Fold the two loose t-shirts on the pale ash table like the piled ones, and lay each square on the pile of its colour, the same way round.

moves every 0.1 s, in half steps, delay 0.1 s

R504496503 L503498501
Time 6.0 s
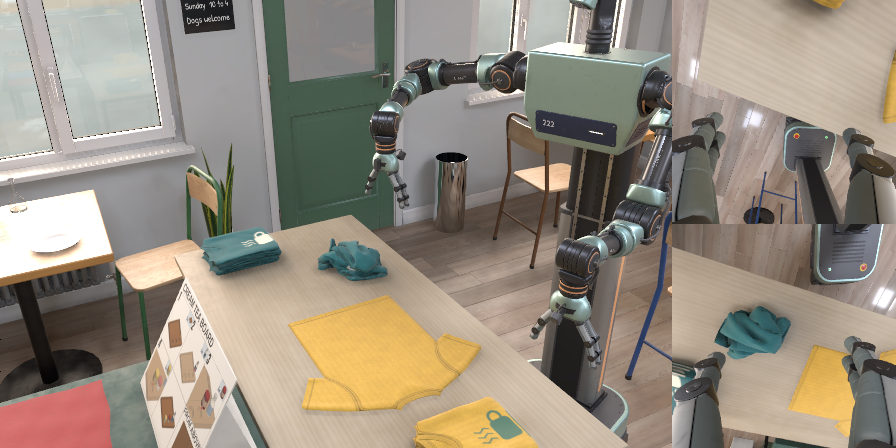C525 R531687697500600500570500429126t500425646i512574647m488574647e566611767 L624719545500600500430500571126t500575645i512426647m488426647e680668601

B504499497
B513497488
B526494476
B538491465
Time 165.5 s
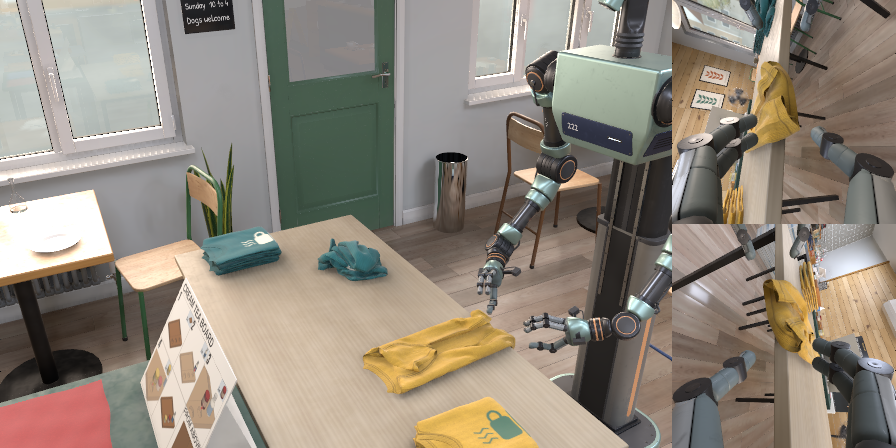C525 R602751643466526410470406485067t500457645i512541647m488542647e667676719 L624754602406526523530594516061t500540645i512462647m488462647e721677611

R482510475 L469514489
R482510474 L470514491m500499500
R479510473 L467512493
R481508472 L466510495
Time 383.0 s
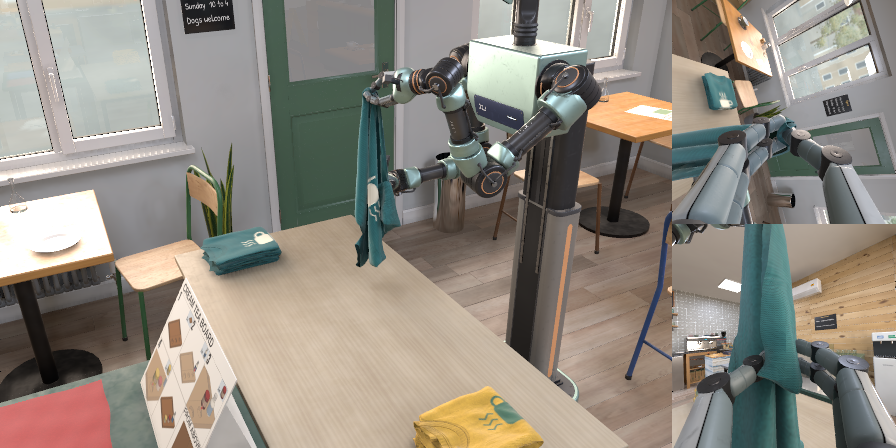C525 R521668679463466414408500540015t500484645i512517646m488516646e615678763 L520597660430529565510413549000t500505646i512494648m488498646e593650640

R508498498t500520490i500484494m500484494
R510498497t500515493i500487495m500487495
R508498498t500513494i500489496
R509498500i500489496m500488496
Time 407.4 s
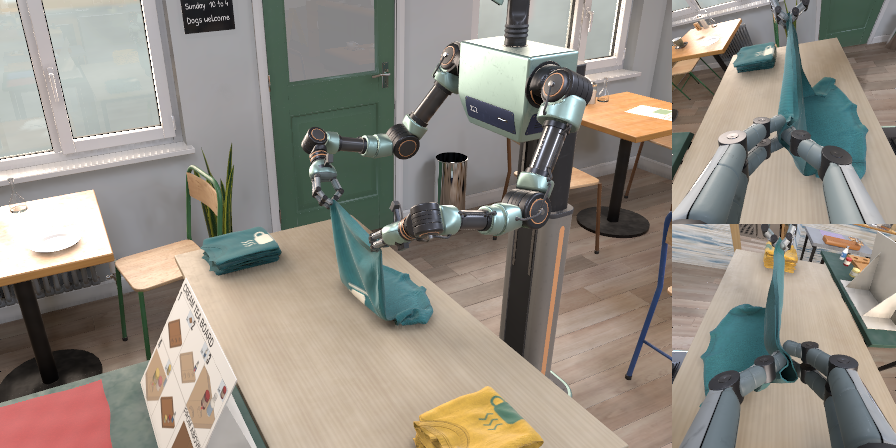C525 R489688690522560423411479459000t500495642i512507644m488506645e550666763 L522688619455560566589521541000t500505646i512494648m488496647e617666618

R526498511 L526496511 B514499500
R527498513 L527498513 B514499500
R527498513 L527498513 B514499500
R530498514 L530498514 B515500500
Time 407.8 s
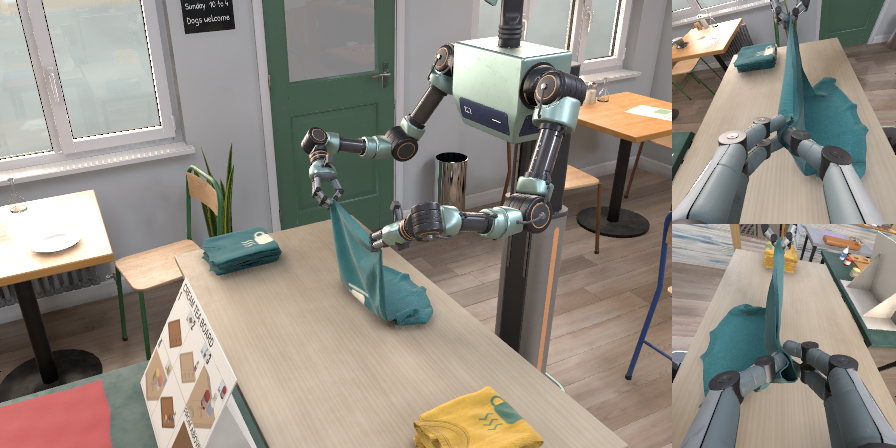C525 R489688690521560423411479459000t500495642i512507644m488506645e549668765 L521688619455560566589521541000t500505646i512494648m488496647e617668617

R533498514 L533498512 B517500501
R532498513 L533498512 B517500500
R532498513 L532500513 B517499500
R533500514 L531498515 B517499500
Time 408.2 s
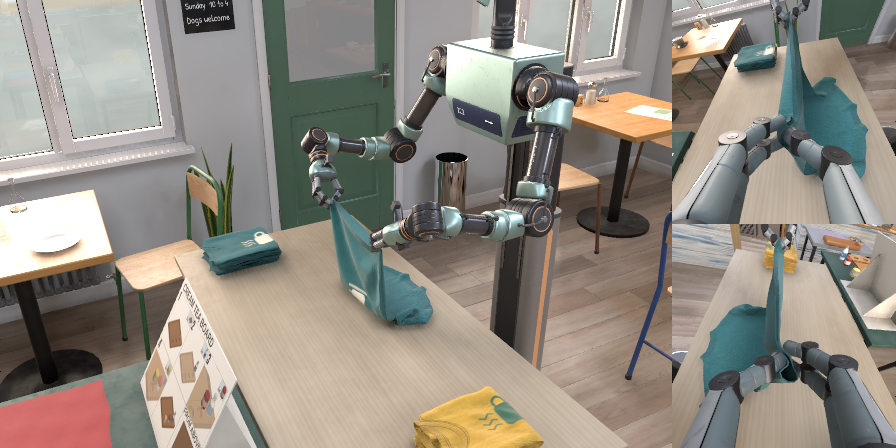C525 R489688689521560423411479459000t500495642i512507644m488506645e548670767 L522688618455560566589521541000t500505646i512494648m488496647e618670614

R533498516 L533498516 B518500501
R533498516500500500500 L535498515 B518500500
R534498514 L535498515 B518499500
R534498514 L534498514 B517499500
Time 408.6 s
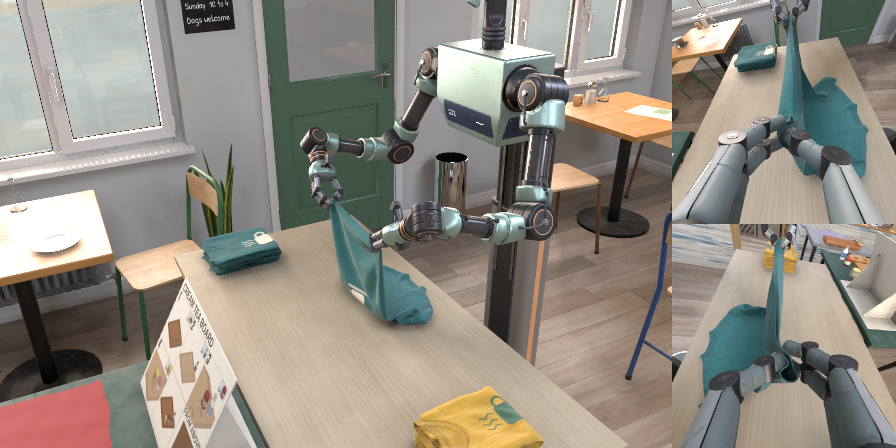C525 R489688689521560423411479459000t500495642i512507644m488506645e546671769 L521688619455560566589521541000t500505646i512494648m488496647e619671611

R535498515 L535498515 B518500501
R536498517 L535498515 B518500500
R534498514 L534500514 B518499500
R533498514 L533500514 B518499500
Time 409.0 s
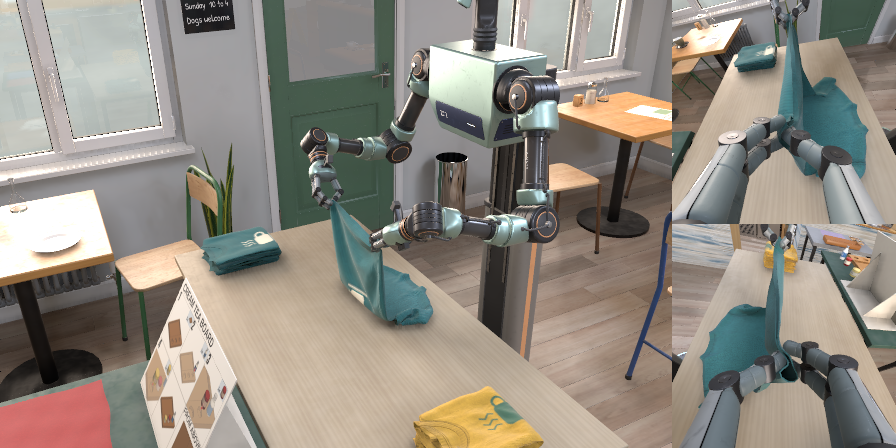C525 R489688689521560423411479459000t500495642i512507644m488506645e544671772 L522688618455560566589521541000t500505646i512494648m488496647e620671608

R531498515 L533498516 B518500501
R532498517 L533498514 B517500500
R534498514 L534498514 B517499500
R534498514 L533498514 B517499500
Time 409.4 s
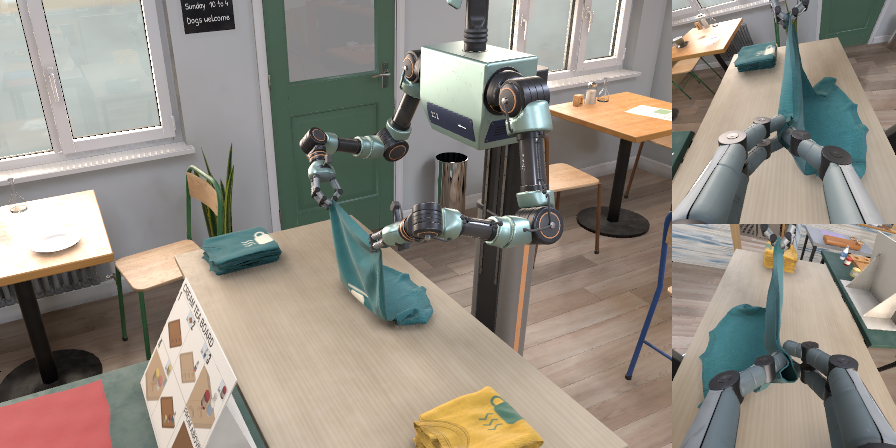C525 R489688689522560423411479459000t500495642i512507644m488506645e542670776 L521688618455560566589521541000t500505646i512494648m488496647e621671604

R533498514 L531498515 B517500501
R530498514 L530498514 B516500500
R527500513 L529498512 B515500500
R529498512 L529498512 B515499500
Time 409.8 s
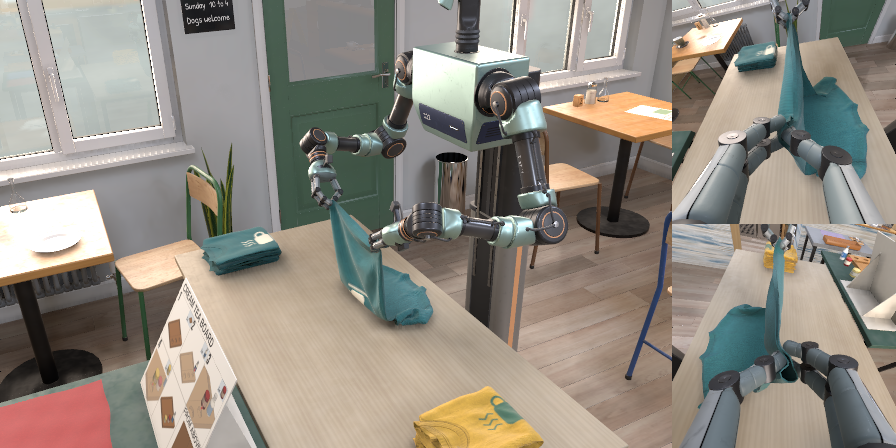C525 R488688689522560423411479459000t500495642i512507644m488506645e540668779 L521688618455560566589521541000t500505646i512494648m488496647e623669600

R530498514 L529498512 B515499501
R526498511 L526498511 B514499500
R524500512 L524498512 B513500500
R522498511 L523500510 B512500500
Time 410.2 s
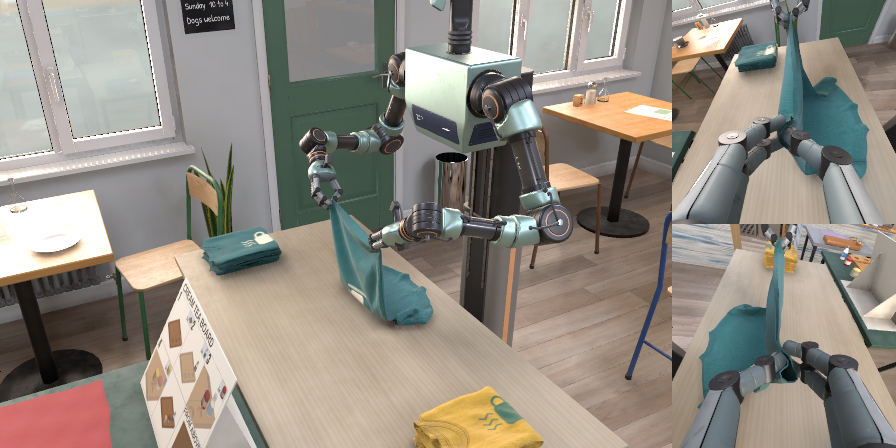C525 R488688689522560423411479459000t500495642i512507644m488506645e537666783 L521688618455560566589521541000t500505646i512494648m488496647e624666596

R522498511 L523498508 B511500501
R523498508 L523498508 B510500500
R520498508 L519498510 B509500500
R518498509 L518498509 B509500500
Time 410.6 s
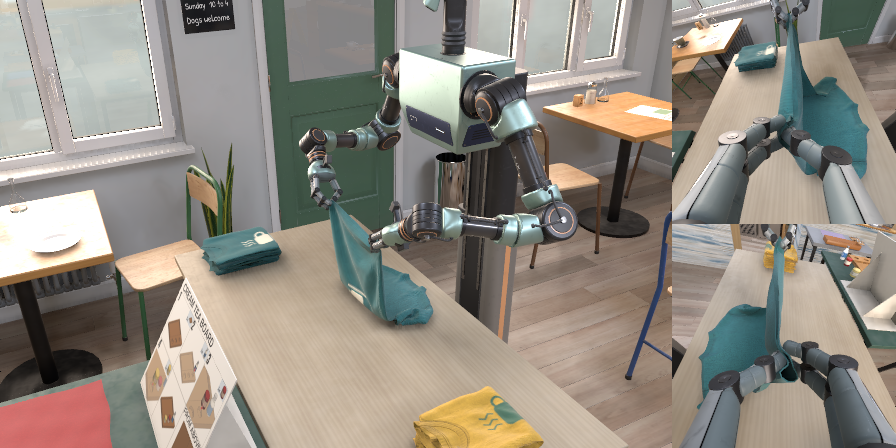C525 R488688688522560423411479459000t500495642i512507644m488506645e535663785 L521688618455560566589521541000t500505646i512494648m488496647e625663593

R515498508 L517498507 B509500500
R513500507 L514498506 B507500500
R512498505 L512500505 B506499500
R512498505 L509498504 B505499500
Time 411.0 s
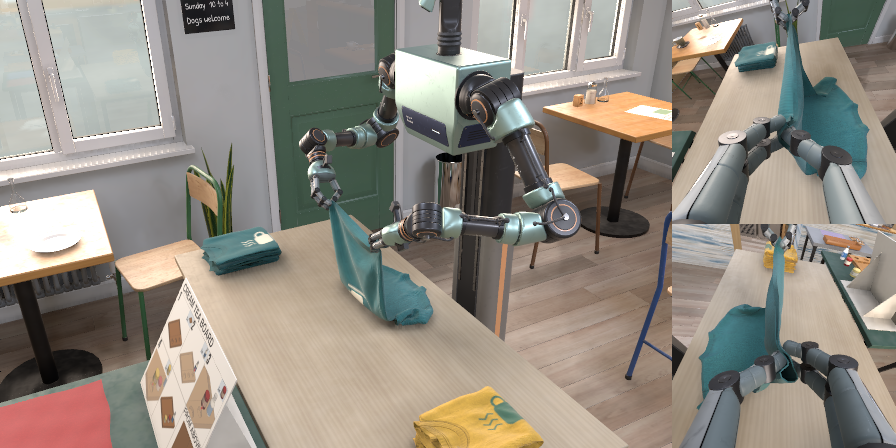C525 R488688688522560423411479459000t500495642i512507644m488506645e534661787 L521688618455560566589521541000t500505646i512494648m488496647e626661590

R512498505 L510498506 B504500500
R507498505 L509498504 B503500500
hold
hold
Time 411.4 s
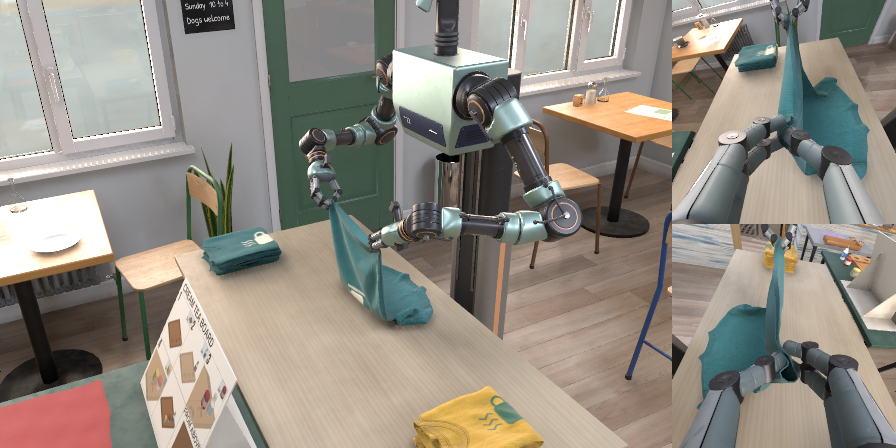C525 R488688689522560423411479459000t500495642i512507644m488506645e533660788 L521688618455560566589521541000t500505646i512494648m488496647e626659589

hold
hold
hold
hold
hold
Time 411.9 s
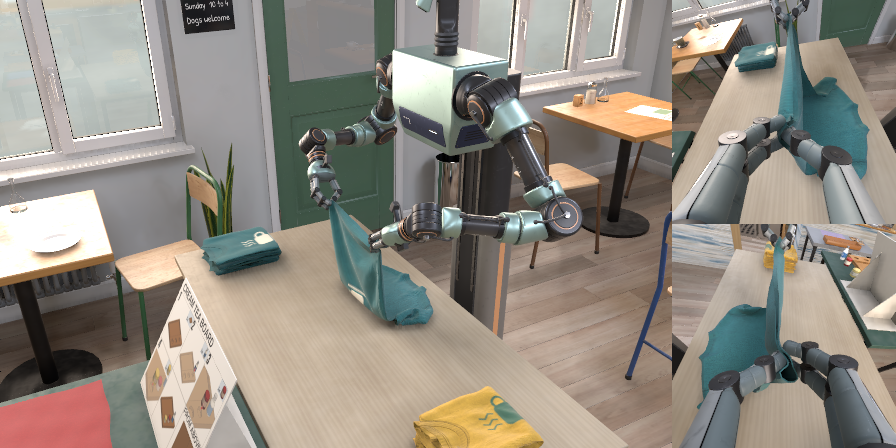C525 R488688689522560423411479459000t500495642i512507644m488506645e533660788 L521688618455560566589521541000t500505646i512494648m488496647e626659589

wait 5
R494506497 L495506498
R486514494503500501500 L486514494499500498500
R477520490 L477522492
R474524489503500501500 L474526489496498497500
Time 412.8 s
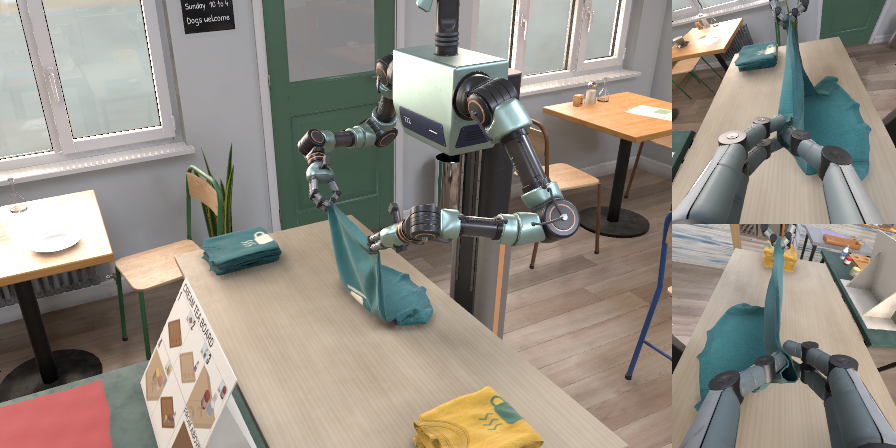C525 R486690688522561424411479458000t500495642i512507644m488506645e533664783 L519690617455561566589521541000t500505646i512494648m488496647e622664593

R471528488503500501500 L472528490496498497500
R471530488504502500500 L469528489496498497500
R468532487505502502500 L468530487496500497500
R466532486505500502500 L467532486496500497500
